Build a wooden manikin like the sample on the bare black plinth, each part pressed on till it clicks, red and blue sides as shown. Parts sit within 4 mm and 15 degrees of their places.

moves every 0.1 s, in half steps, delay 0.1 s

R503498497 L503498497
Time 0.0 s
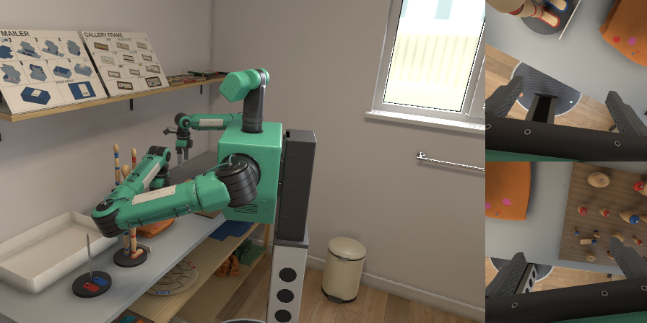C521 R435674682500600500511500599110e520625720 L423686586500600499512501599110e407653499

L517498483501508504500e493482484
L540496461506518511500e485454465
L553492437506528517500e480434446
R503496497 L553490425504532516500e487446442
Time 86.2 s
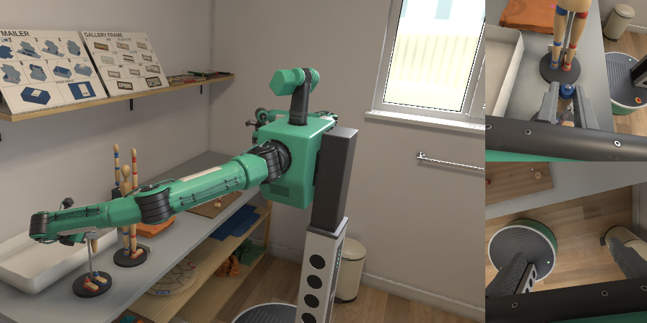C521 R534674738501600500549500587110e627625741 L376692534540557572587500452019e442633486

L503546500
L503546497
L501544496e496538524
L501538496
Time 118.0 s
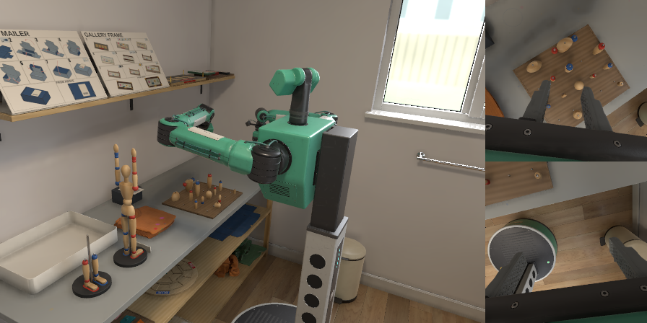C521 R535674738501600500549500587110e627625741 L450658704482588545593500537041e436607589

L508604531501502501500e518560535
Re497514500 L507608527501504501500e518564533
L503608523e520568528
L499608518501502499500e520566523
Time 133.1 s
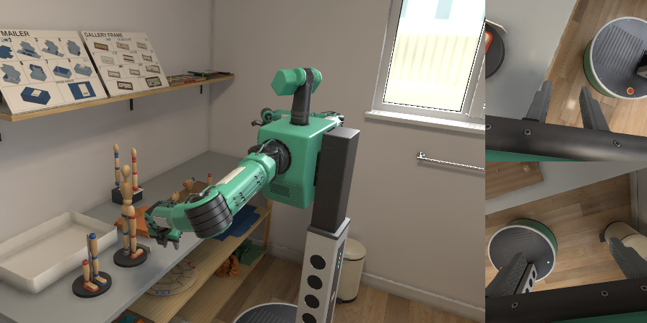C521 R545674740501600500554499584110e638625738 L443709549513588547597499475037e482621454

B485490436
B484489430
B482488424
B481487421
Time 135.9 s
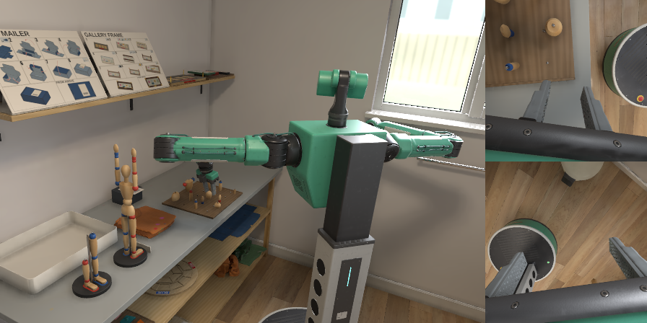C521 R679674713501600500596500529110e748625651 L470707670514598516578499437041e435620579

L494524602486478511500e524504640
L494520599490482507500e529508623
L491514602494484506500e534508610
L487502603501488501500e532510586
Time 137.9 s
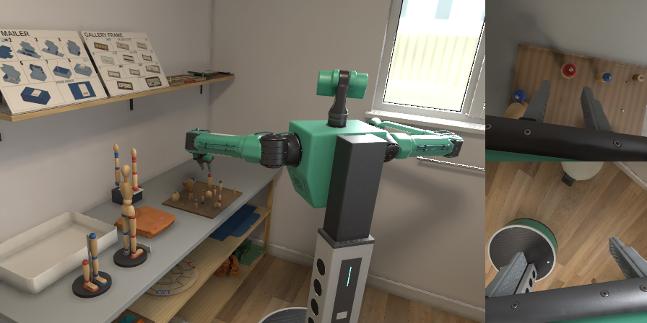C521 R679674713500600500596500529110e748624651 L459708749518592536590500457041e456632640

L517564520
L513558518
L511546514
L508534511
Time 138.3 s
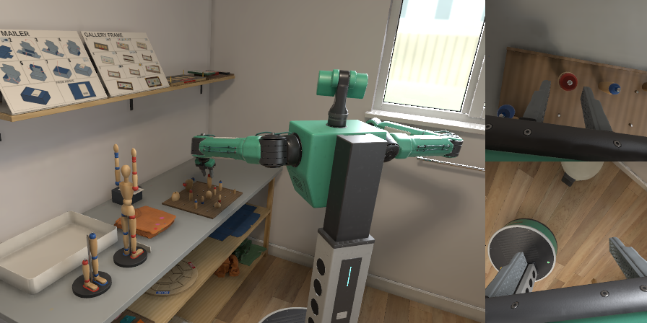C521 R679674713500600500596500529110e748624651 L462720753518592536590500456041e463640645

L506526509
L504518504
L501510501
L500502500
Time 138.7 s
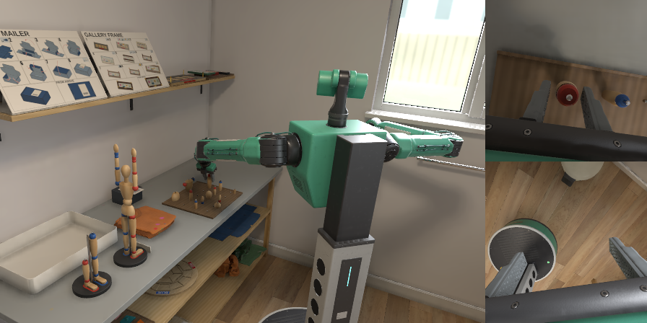C521 R679674713500600500596500529110e748624651 L463727755518592536590500457041e468645649

hold
L500498497501500499460
hold
hold
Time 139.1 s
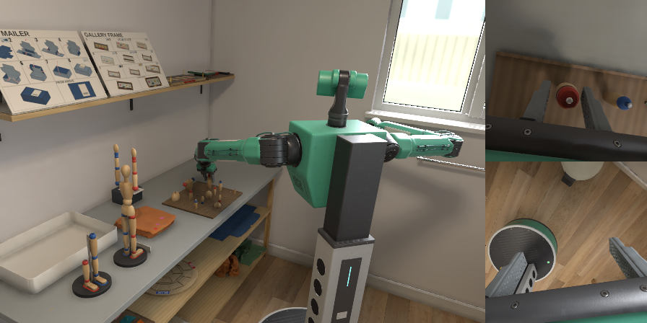C521 R679674713500600500596500529110e748624651 L463727756518591536590500456032e468645649

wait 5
L503498497
hold
hold
hold
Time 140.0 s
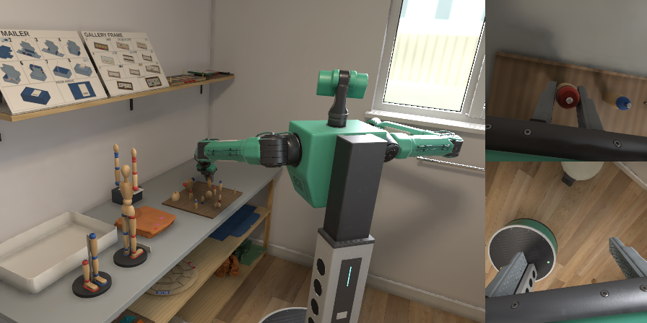C521 R679674713500600500596500529110e748624651 L464727756518591537590500457026e468645649

L500484497e500486503
L500466494
L503452480503502500500
L503450460506504497500
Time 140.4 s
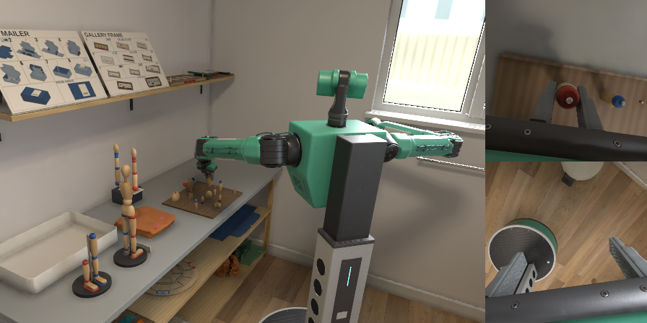C521 R679674713500600499596500529110e748624651 L464724756518591537590500457026e466642649

L504450434509504494500
L506452410511506492500
L507458397514508492500e425470391
L507464391514508492500
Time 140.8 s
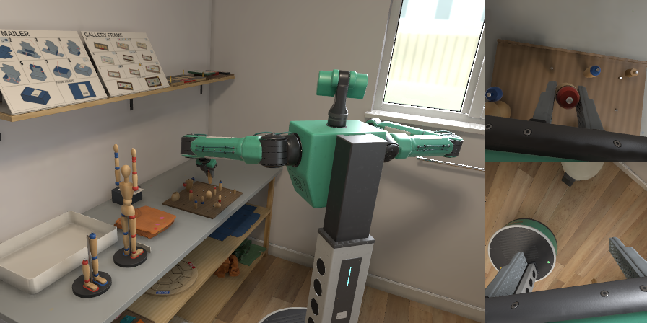C521 R679674713500600499596500529110e748624651 L465715743521589541589500454026e452635633

L507470388513506490500
L506474390513506490500
L505476388511508492500
L503480387511508492500e473484385
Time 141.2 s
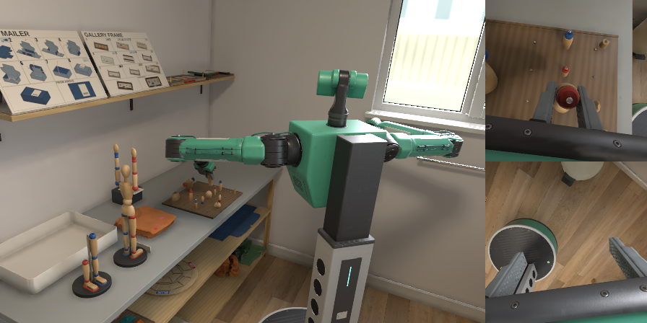C521 R679674713500600500596500529110e748624651 L467708718529582550586500450026e440631608

L503480387511506492500
L502482385511504492500
L499484385511504492500
L498486387511504492500
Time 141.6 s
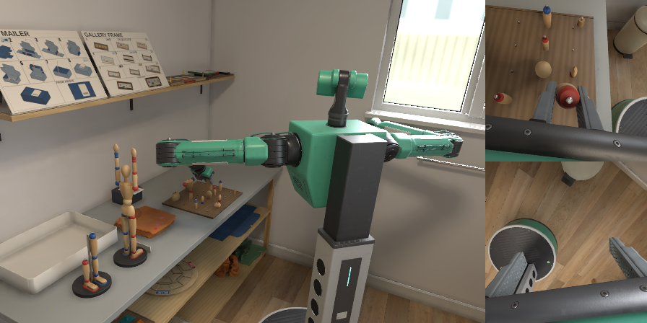C521 R679674713500600500596500529110e748624651 L467704694535576555585500447026e435628583

L498486387510504493500
L496488385509504494500
L495488387509504494500
L493490388509502494500
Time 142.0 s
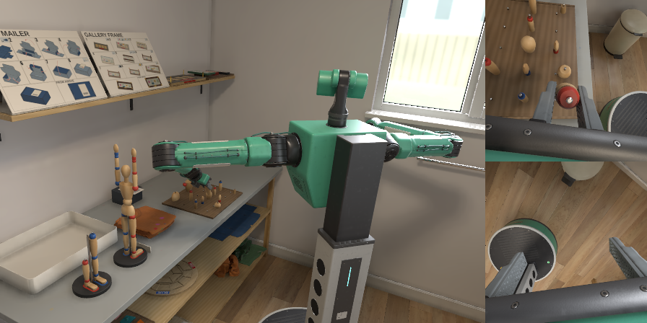C521 R679674713500600500596500529110e748624651 L467702674539571559583500445026e437622559

L490492388509500494500e533468403
L488494388506500494500e538472403
L488494388506500494500e546478404
L483494387507500496500e553484405
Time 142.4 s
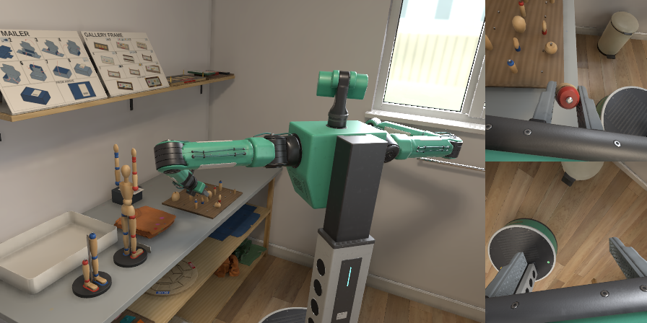C521 R679673713500600500596500529110e748625651 L464700647542565563583500445026e444615538

L482498388506500497500
L479496388503498497500
L476498388503496497500e568496415
L472500387501494499500e577512415
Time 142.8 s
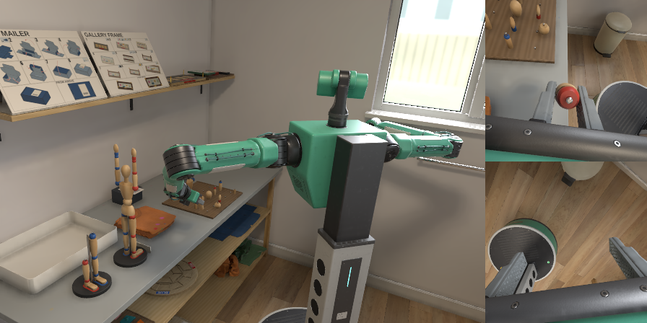C521 R679674713500600500596500529110e748625651 L461700627543562566584500445026e456612518

L471500391501494499500e574510427
L469502392500494500500
L466504392500494500500
L464504392499492499500
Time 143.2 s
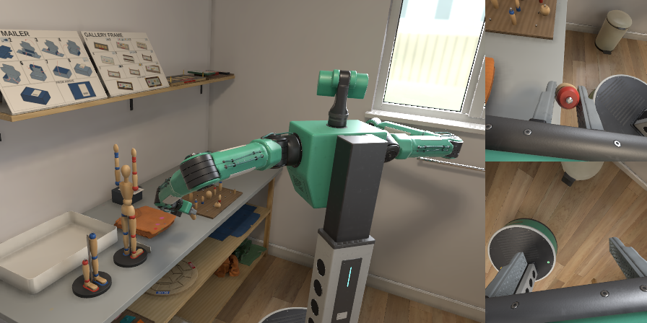C521 R679674713500600500596500529110e748625651 L454700601540561569587500450026e472613502

L461504392497492500500
L458504392496490501500e545492472
L454504394496490501500e534492480
L452504398496490501500e527496485
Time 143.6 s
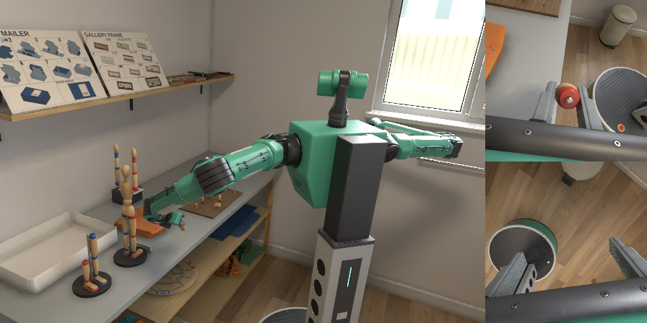C521 R679674713500600500596500529110e748625651 L447701581536562570589500455026e483612494

L449506398494488503500e525498486
L448506399494488503500e518502490
L444506401493488504500e506500497
L438504401492488503500
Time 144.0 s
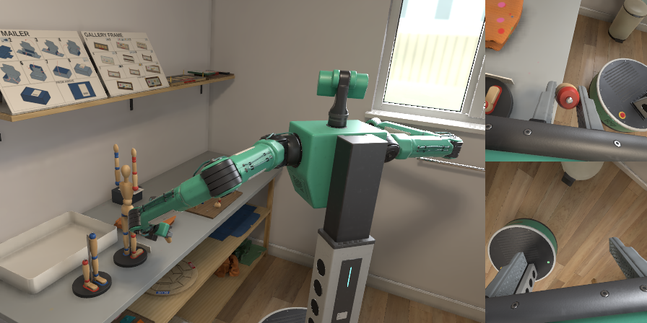C521 R679674713500600500596500529110e748625651 L435702557528565571593500464026e489612491

L434502405490488504500
L431502408490486504500
L427500409487486504500e490526504
L422496413484488504500e479530510
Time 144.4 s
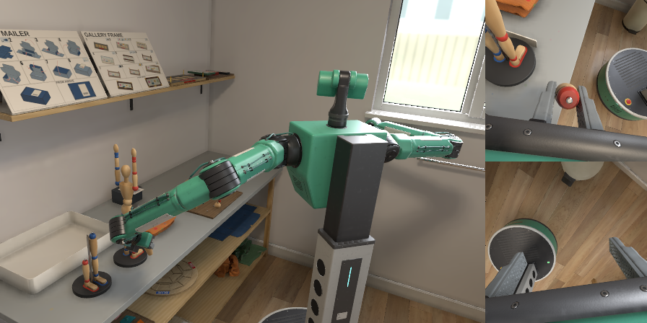C521 R679674713500600500596500529110e748626651 L423703539521569569596500471026e488613491

L415490423483490506500e472530514
Re500500500 L408484430482490504500e457526525
L403474442480492506500e445522535
L398468457479494504500e431512549
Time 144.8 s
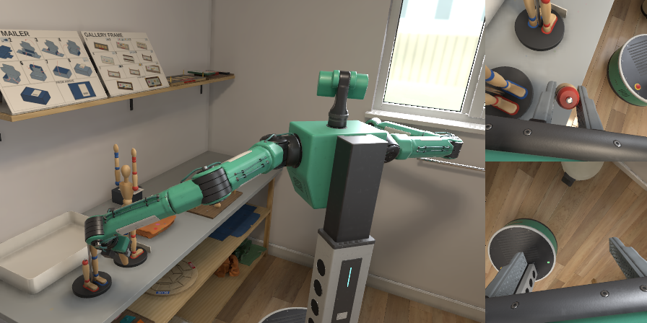C521 R679673713500600500596500529110e748626651 L406701522514577562598500479026e482620495

L397460478477498506500
L397458495477502506500
L408464512477506506500
L419474524480506506500
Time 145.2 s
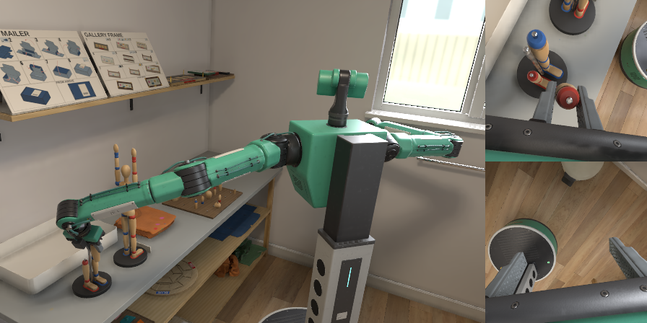C521 R679674713500600500596500529110e748625651 L382693516510587548598500480026e466621507

L443496525486506503500
L465514518492506503500
L484514510
hold
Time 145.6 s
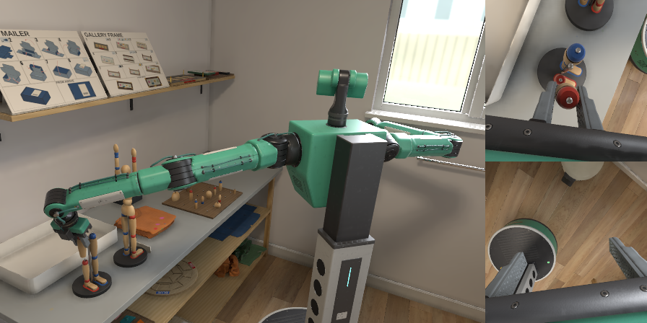C521 R679674713501600500596500529110e748625651 L371693520510591540597500476026e454623521

L501498499
hold
hold
hold
hold
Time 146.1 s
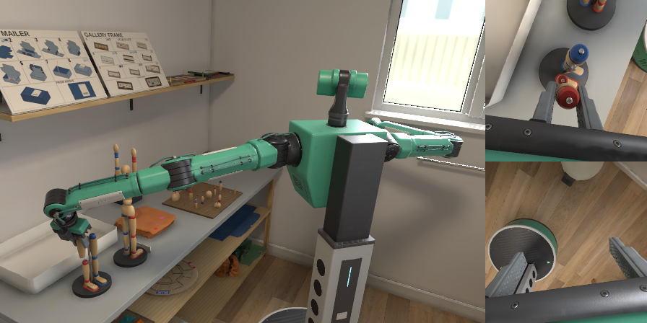C521 R679674713501600500596500529110e748625651 L371693520510591540597500476026e453623522

L503498500
hold
L503496500
L503496500
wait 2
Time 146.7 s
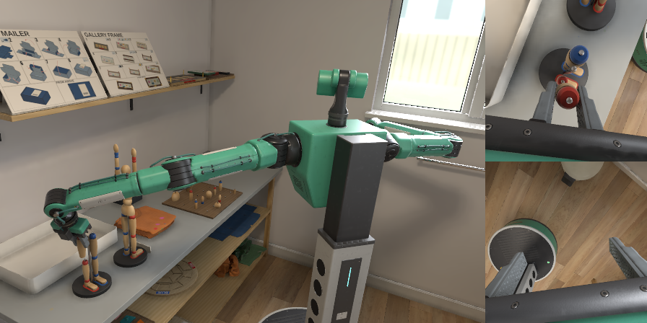C521 R679674713501600500596500529110e748625651 L371693521510591540597500476026e453623522

L504506513
L506514523
L504516518
L503512506
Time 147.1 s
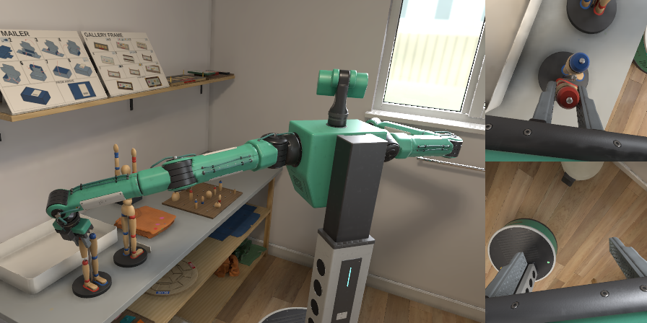C521 R679674713501600500596500529110e748625651 L371695523510591540597500476026e454623521

L501510501
L501508499
L501506499
L501506499
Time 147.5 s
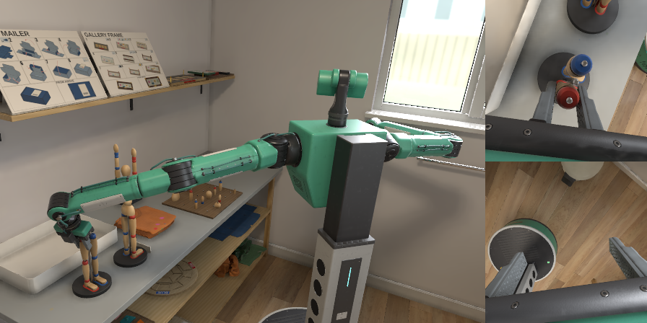C521 R679674713501600500596500529110e748625651 L371698524510591540597500476026e454625521

L503510500
L503516500
L504518501
L503522503
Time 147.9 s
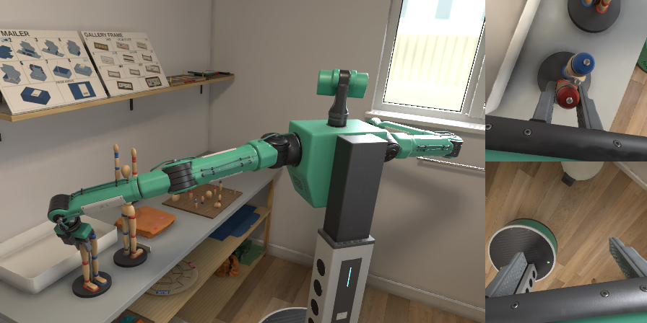C521 R679674713500600500596500529110e748625651 L371700524510591540597500476026e453626522

L503524503499500499500
L501520501
L501506499
L501494496
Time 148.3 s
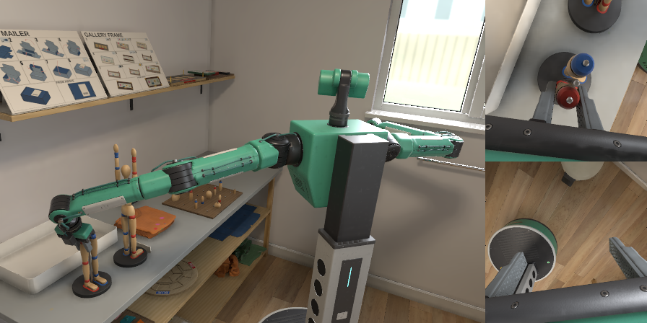C521 R680674713500600500596500529110e748625651 L372700524509591540597501476026e453627523

L501490496
hold
hold
hold
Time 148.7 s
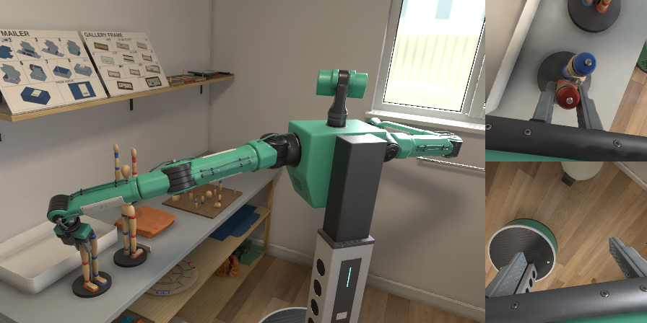C521 R679673713501600500596499529110e748625651 L371700524510591540597500476026e453626522

L504494499
L503498500500500500510
hold
hold
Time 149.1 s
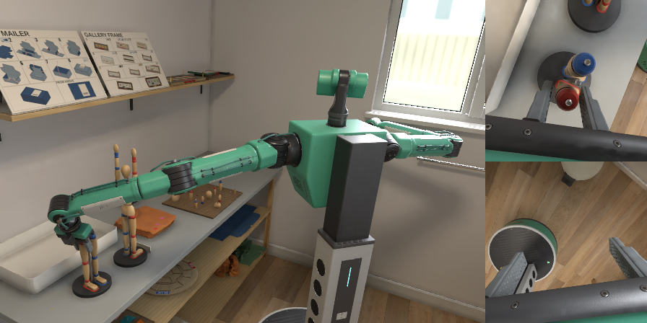C521 R679674713501600500596500529110e748625651 L371700524510591540597500476036e454626522

hold
L503496497
L500476489
L500450480
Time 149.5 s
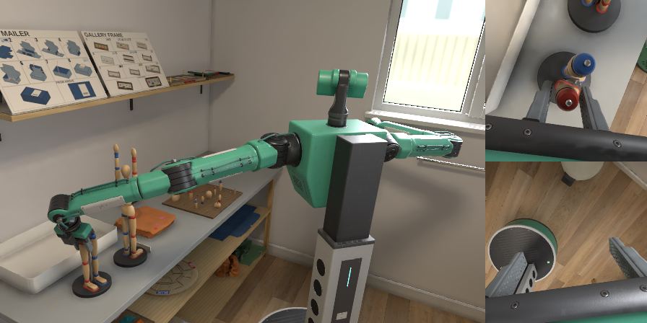C521 R679674713501600500596500529110e748625651 L371700524510591540597500476036e453626522

L507424479496504501500
L520408480492508503500
L540402492486514503500
L557402503480520506513
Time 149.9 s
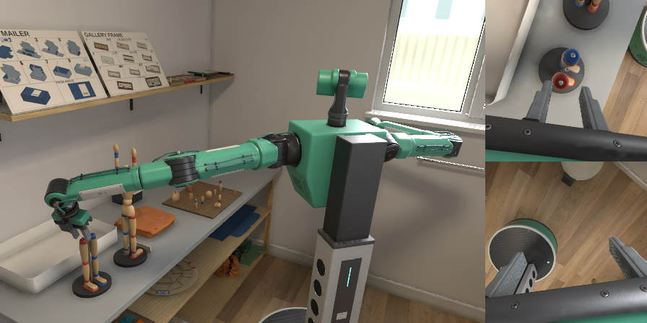C521 R679674713501600500596499529110e748625651 L373684520510593535596500472036e456618518

L571410512476524510500
L576422517475524511500e579402449
L581436521476524513500
L582448523475526514500
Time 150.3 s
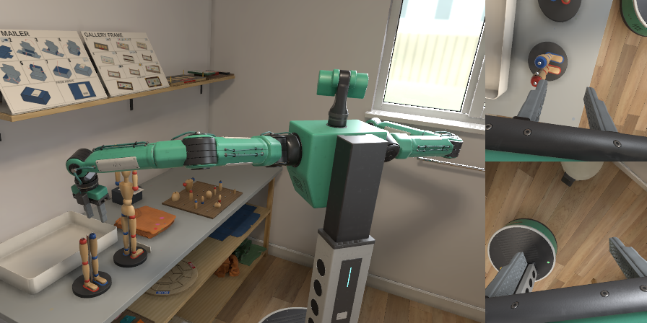C521 R679674713501600500596500529110e748625651 L387666523508598516590500457049e471598505

L586462524473526515500
L589474527474524517500
L593488534476522518500
L595500541477520517500e567454487
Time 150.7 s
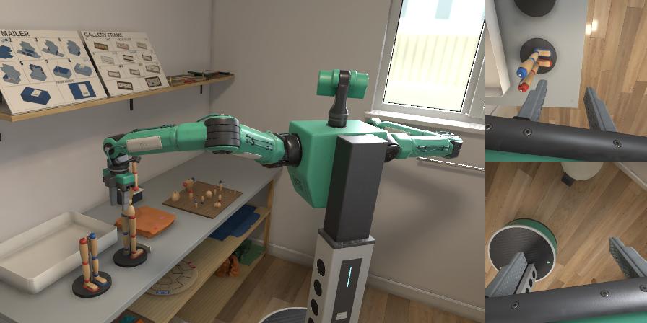C521 R679674713501600500596500529110e748625651 L405659528496600495581500442049e488582499

L588514554480518514500e550524465
L576522565483514514500e527580453
L561532578489510511500e496570473
L551538588491506508500e467526504
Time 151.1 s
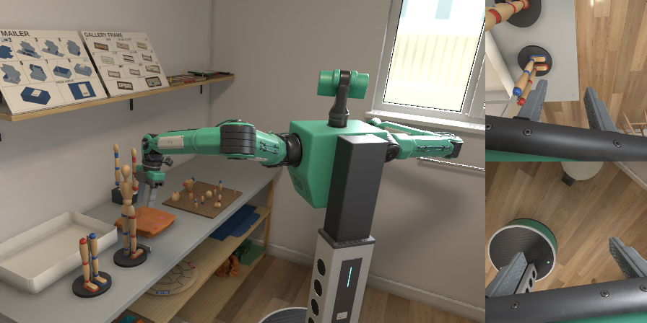C521 R680674713500600500596500529110e748625651 L423662541483597482574500433049e499584493

L541542598e442506524
L532542603499502501500e425510535
L524540606501500499500e412518545
L517540608503498497500e405528552
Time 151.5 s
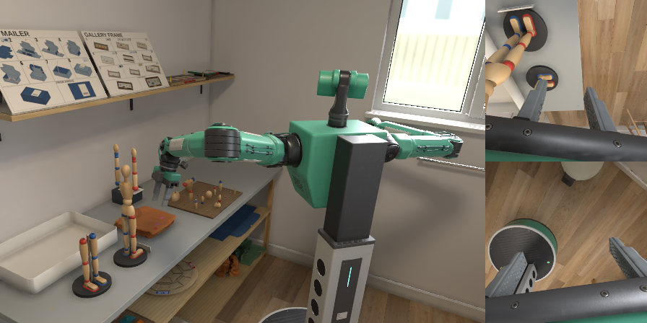C521 R679674713500600500596500529110e748625651 L430671561480596479572500431049e488588496

L512540609506496494500e402534563
L507538609507496493500e406538568
L502534610509496494500e414544569
L500534610509494494500
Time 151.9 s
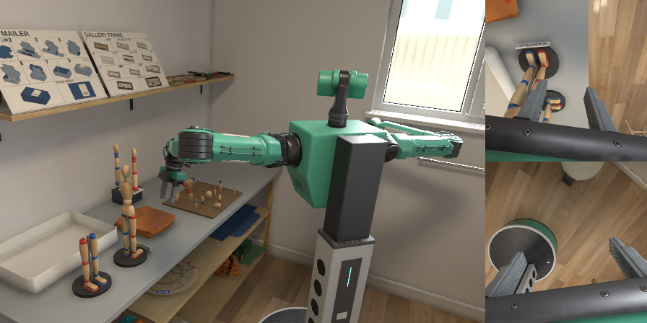C521 R679674713500600500596500529110e748625651 L432679585484597481574499433049e468595509

L498534612510494493500
L495534609510494493500
L493532609510494493500
L493532609510494493500
